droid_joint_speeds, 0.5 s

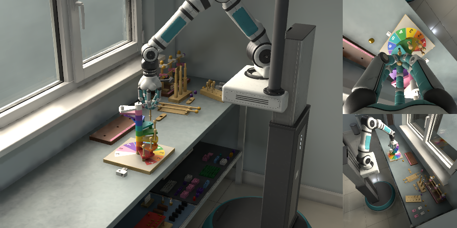R joints -37 29 107 1 44 -39, 472 312 966, 0 1 -100, 25 97 1, 9, tips 0 -13 147, 12 -3 148, 7 10 146, -7 10 147, -12 -4 147. Torso joints 725. Base. Camera -553 2126 1865, 41 -81 -41, -89 -45 0

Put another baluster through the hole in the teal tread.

[0.00, 0.06, -0.02, 0.00, -0.02, 0.00, 1.00, 0.000, 0.000, 0.000, 0.000, 0.000, 0.000, 0.000, 0.000, 0.000, 0.000, 0.000, 0.000, 0.000, 0.000, 0.000, 0.000, 0.000, 0.000, 0.000]
